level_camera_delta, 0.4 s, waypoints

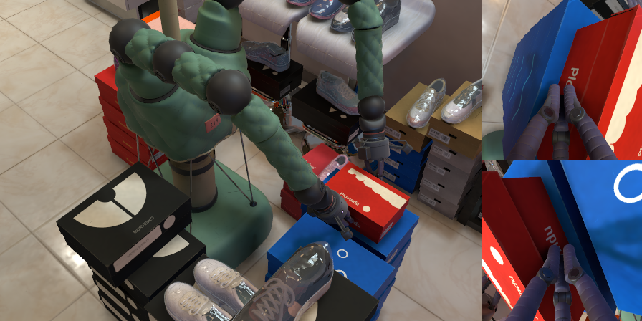R 291 1218 907, 53 82 22, -47 50 -73, 7. L 404 1216 1033, 13 81 -57, 17 -58 -80, 7. Camera 1807, -1 73 69, 100 1 0

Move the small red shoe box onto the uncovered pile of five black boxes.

R495437503501501500502 L489438492499503501502
